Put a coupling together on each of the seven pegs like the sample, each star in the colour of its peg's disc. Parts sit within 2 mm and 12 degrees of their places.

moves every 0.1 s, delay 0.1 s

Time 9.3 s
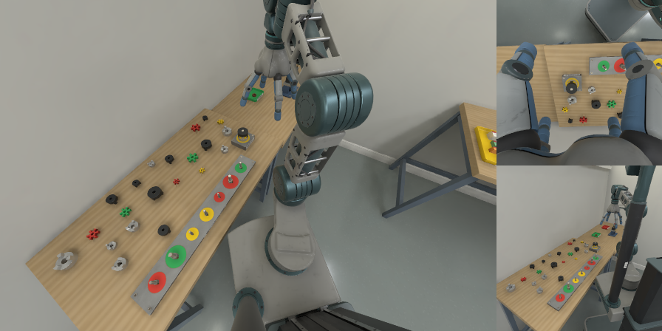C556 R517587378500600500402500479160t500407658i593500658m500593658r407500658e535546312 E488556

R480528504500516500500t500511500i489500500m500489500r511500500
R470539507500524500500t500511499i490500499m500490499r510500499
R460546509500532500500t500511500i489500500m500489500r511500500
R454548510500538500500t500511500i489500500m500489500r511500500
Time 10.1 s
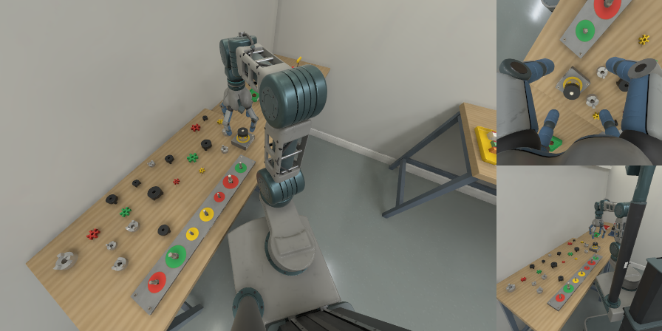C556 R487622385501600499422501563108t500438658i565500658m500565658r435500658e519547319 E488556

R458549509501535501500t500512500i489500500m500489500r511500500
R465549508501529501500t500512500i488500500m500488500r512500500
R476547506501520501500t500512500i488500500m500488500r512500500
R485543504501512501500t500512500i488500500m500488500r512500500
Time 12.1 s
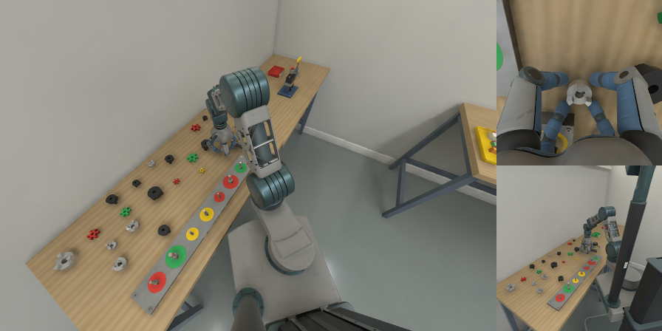C556 R468668389500600500468500595052t500464657i535500657m500535657r465500657e496558340 E488556

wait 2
R500502500
R500499500t500506500i495500500m500495500r505500500
Rt500502500i497500500m500498500r502500500
Rt500507498i490500497m500490497r510500497
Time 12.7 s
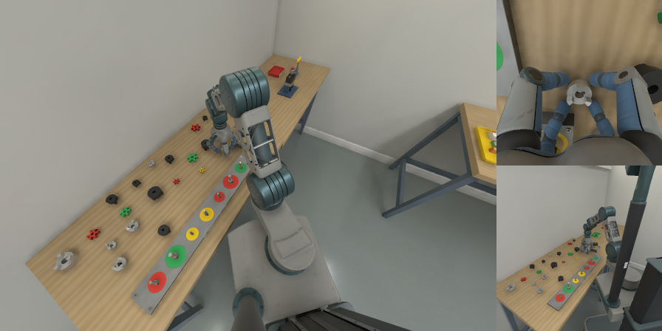C556 R468667389500600500468500595047t500467657i533500657m500533657r467500657e497558340 E488556

Rt500511496i483500494m500483494r517500494
Rt500504501i497500501m500498501r503500501
Rt500497502i503500502m500504502r497500502
Rt500501499i495500498m500496498r504500498
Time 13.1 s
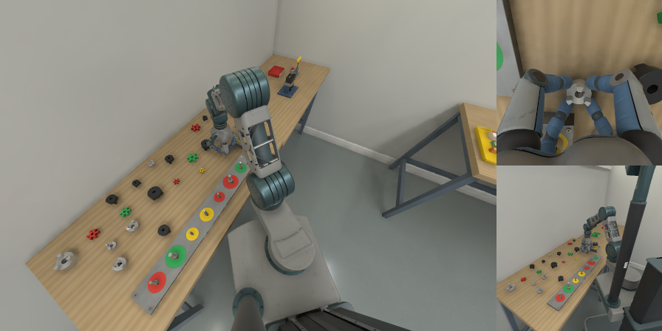C556 R468667389500600500468500595037t500472657i528500657m500528656r472500656e497558340 E488556

Rt500507496i488500495m500488495r512500495
Rt500512495i482500493m500482493r518500493
Rm500484494
hold
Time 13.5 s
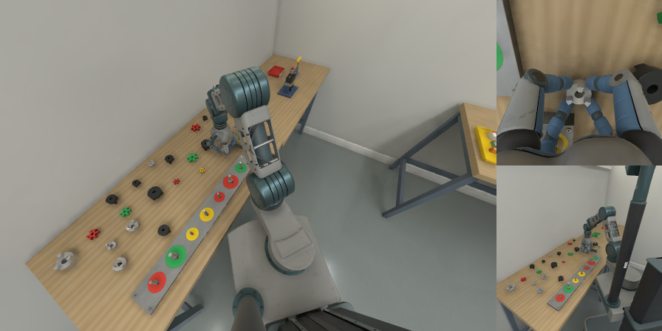C556 R468667389500600500468500595034t500473656i526500656m500526656r474500656e497558340 E488556

Ri484500493
hold
R500499500
R500496500
R500491500
R501486499500497500500
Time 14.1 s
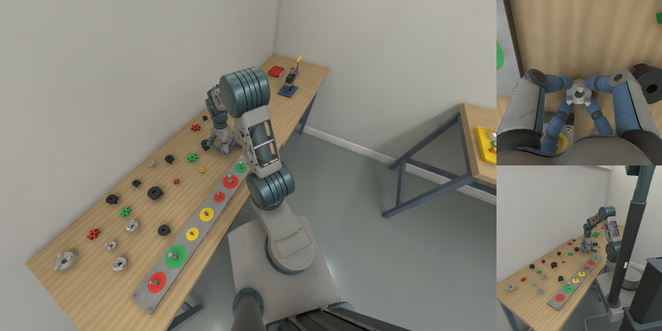C556 R468667389500600500468500595034t500473656i526500656m500526656r474500656e497557339 E488556

R502480497500492500500
R505470494500485500500
R507464492500478500500
R509472489500471500500
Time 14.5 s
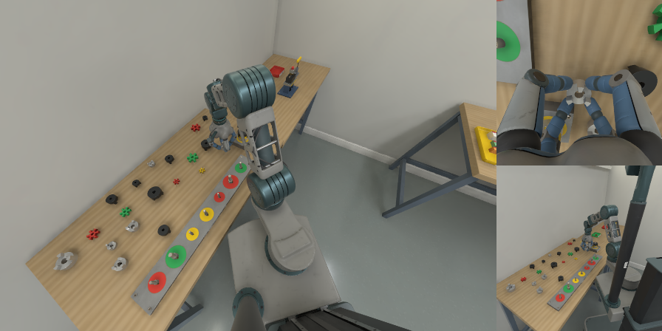C556 R469658387499600500456500590034t500473656i526500656m500526656r474500656e500554335 E488556

R509486487500466499500
R510495486500464499500
R510498486500464500500
R511500486499464500500
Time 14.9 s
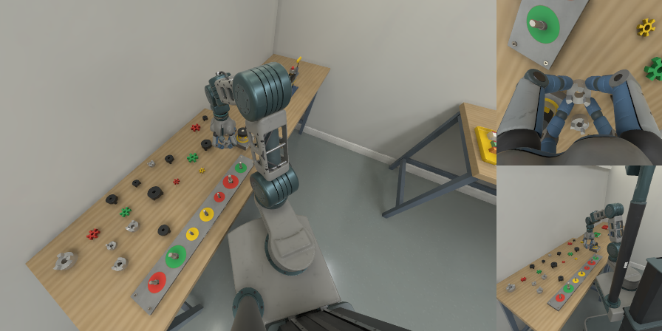C556 R473650382500600501420500560034t500473656i526500656m500526656r474500656e507550328 E488556

R511500486499463500500
R510500487500463500500
R511500486500463500500
R511500486499463499500
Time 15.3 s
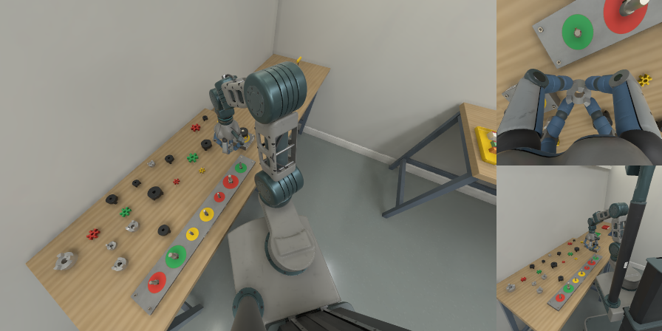C556 R477650376499600500400499510034t500473656i526500656m500526656r474500656e513548324 E488556

R510500486499464499500
R510500486500464500500
R511499486500463500500
R511499486500463500500
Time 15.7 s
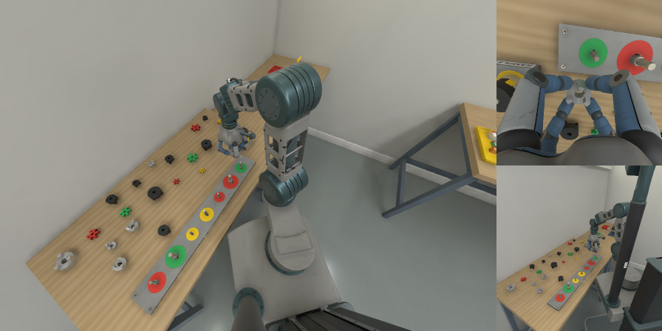C556 R481650371500600500407500463034t500473656i526500656m500526656r474500656e519547321 E488556

R510500486499463500500t500509497r516500492
R510500486499464500500
R510500486500465500500
R509500488500469500500
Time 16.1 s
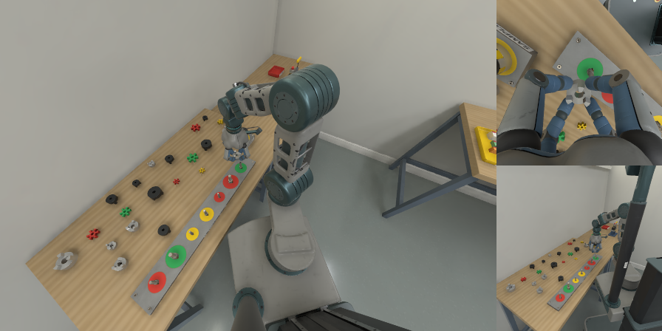C556 R486650365500600499440500420034t500473656i526500656m500526656r474500656e525547317 E488556

R507500490500474500500
R505504493500482500500
R504506496500489500500
R502505498499495500500
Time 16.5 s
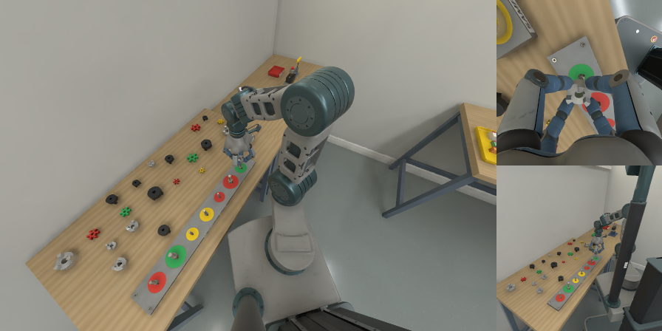C556 R489651360500600500481500402034t500473656i526500656m500526656r474500656e529546315 E488556

hold
R500500501500500500500
hold
R500501500
R500508499500498500500
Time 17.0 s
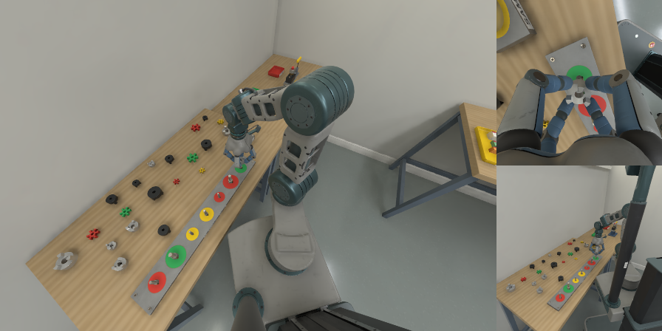C556 R490652359500600500486500401034t500473656i526500656m500526656r474500656e529546315 E488556

R500515499501495500500
R500518500
R500516500
R500512500
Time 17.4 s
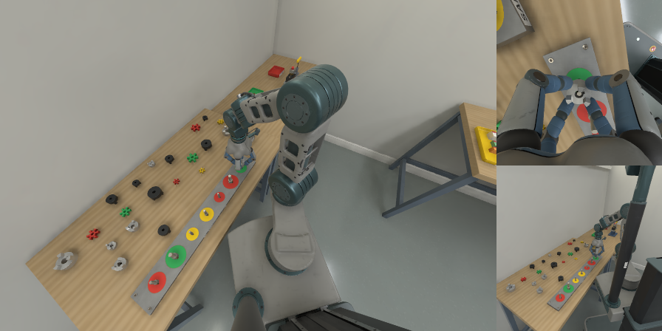C556 R490657359500600500490500400034t500473656i526500656m500526656r474500656e527547318 E488556

R500508499
R500506499
R500506500
R500507500
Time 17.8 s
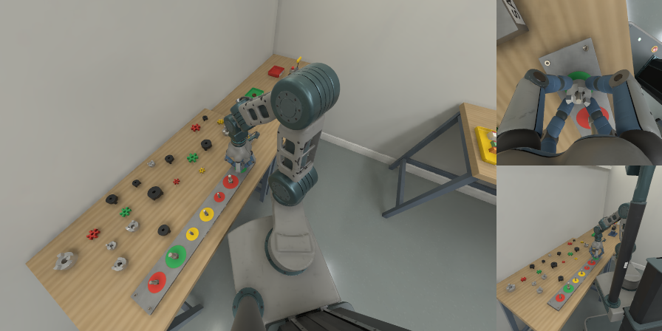C556 R490662359500600500490500400034t500473656i526500656m500526656r474500656e525547320 E488556

R500507500
R500505500
hold
Ri483499492
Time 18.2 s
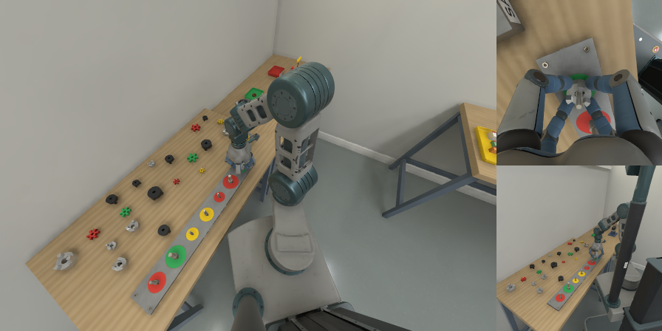C556 R490665359500600500490500400034t500473656i526500656m500526656r474500656e523548322 E488556

hold
Rt500506498i487499495m500489495r512499495
R500499500t500502499i496500498m500496498r504500498
Rt500499500i501500500m500501500r499500500
Rt500497500i503500500m500503500r497500500
Rt500496500i504500500m500504500r496500500
R500499500
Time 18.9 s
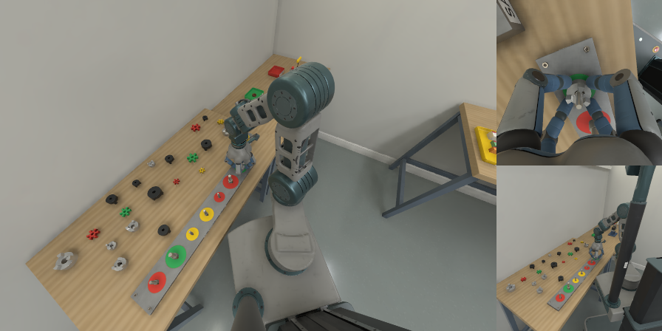C556 R490664359500600500490500400039t500470656i529500657m500528656r471500656e524548321 E488556

R500497500t500498500i504500500m500504500r496500500
R499490500t500498501i504500501m500504501r496500501
R496481498500499500500t500498501
R487468494t500498501m500503501
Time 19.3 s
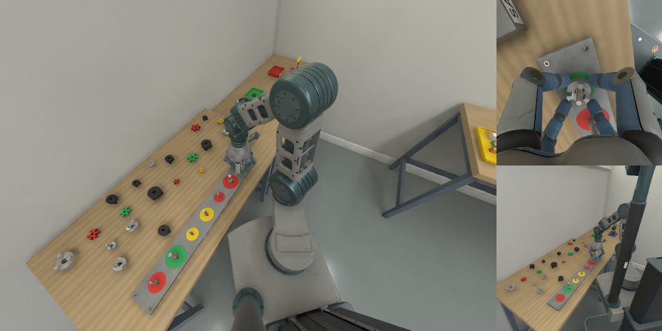C556 R489661359500600500490500400046t500467657i533500657m500532656r467500657e525547320 E488556

R476461489499498500500
R462467483499497500500t500499500i501500500r499500500
R451478479500497500500
R444489475500496499500
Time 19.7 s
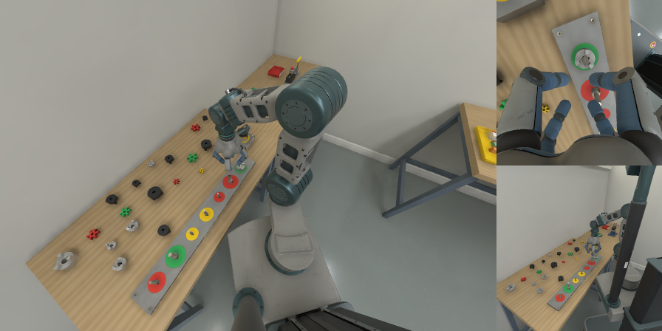C556 R480648355500600500493500400050t500466658i534500657m500534657r466500657e526546314 E488556

R441497473499495500500
R440500473499495500500
R440500473500496500500
R440500473500496501500
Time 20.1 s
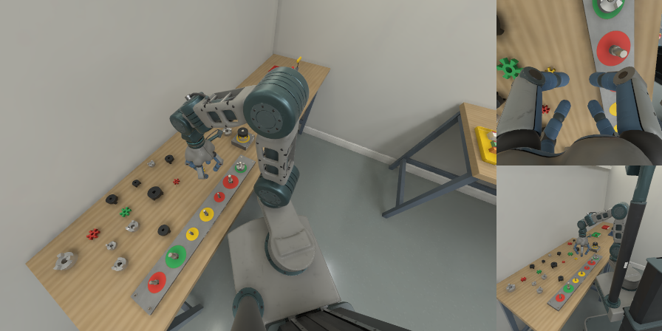C556 R452646342501600500500500400050t500465657i535500657m500535657r465500657e512547314 E488556

R440501473500496501500
R440501473500496501500
R440500473500496501500
R440500473500495501500
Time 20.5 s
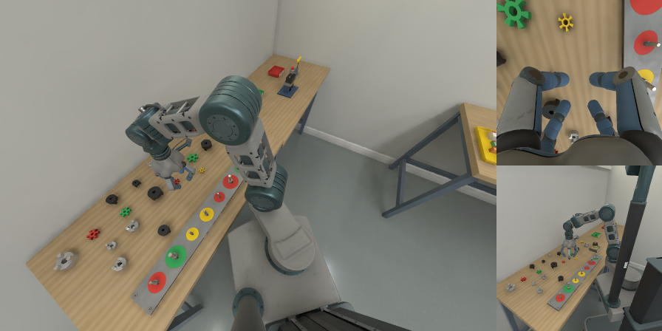C556 R426646331501600500506500400050t500465657i535500657m500535657r465500657e492550313 E488556

R440500473500495501500
R440500472500496501500
R440500473500496501500
R441502473500496501500
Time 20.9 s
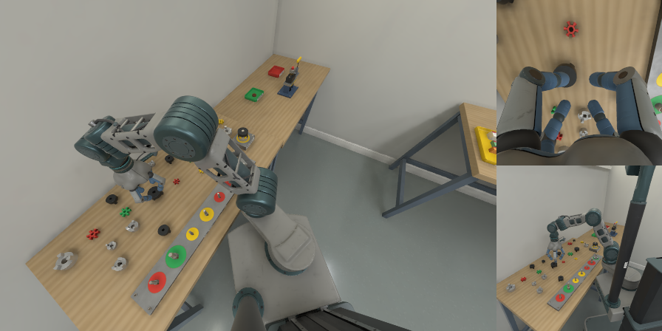C556 R401646319501600500513500401050t500465657i535500657m500535657r465500657e471557308 E488556

R442505474501496501500
R449513477501496501500
R458521481500497501500
R471521488500498501500
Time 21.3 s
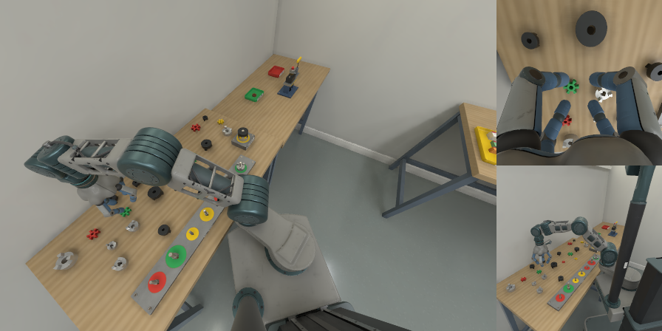C556 R378650308501600500518500402050t500465657i535500657m500535657r465500657e450569301 E488556

R482515493
R492507497
hold
hold
